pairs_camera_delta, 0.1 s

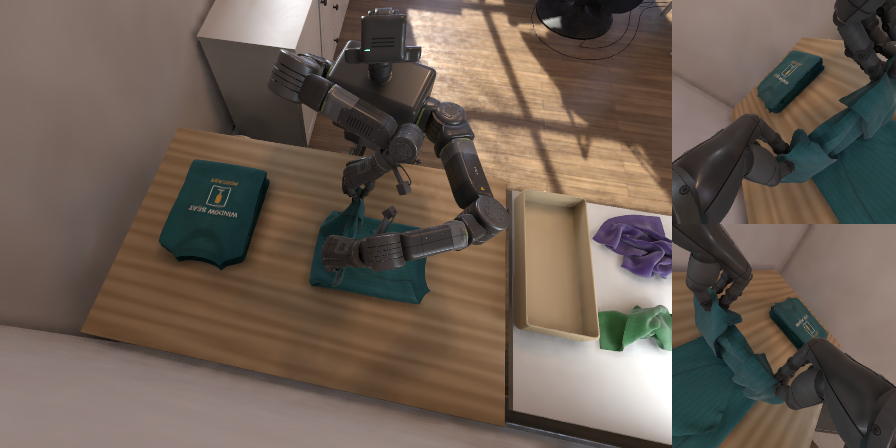R 59 -79 949, 1 41 91, -99 11 -3, 1, tips 17 34 125, 22 50 126, 8 51 126, -13 47 122, -28 49 110. L 11 86 902, 1 40 92, 93 34 -16, 2, tips 14 -33 125, 21 -50 126, 7 -51 125, -13 -49 122, -27 -49 109. Base. Camera 1070, -1 -40 -92

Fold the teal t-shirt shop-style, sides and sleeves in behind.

R: position x=-5 y=-1 z=+1 rotation rx=+0.1 ry=+0.2 rz=+0.5 grip=-1 thumb thumb_x=+3 thumb_y=+37 thumb_z=-18 index index_x=-3 index_y=-22 index_z=-12 middle middle_x=-3 middle_y=-10 middle_z=-6 ring ring_x=+0 ring_y=+0 ring_z=+0 little little_x=+0 little_y=+0 little_z=+0 | L: position x=-6 y=-1 z=+1 rotation rx=+0.0 ry=+0.1 rz=+0.2 grip=-2 thumb thumb_x=+6 thumb_y=-39 thumb_z=-19 index index_x=-3 index_y=+22 index_z=-11 middle middle_x=-2 middle_y=+11 middle_z=-5 ring ring_x=+0 ring_y=+1 ring_z=+0 little little_x=+0 little_y=+0 little_z=+0 | base forward=+0 left=+2 turn_left=+0.2
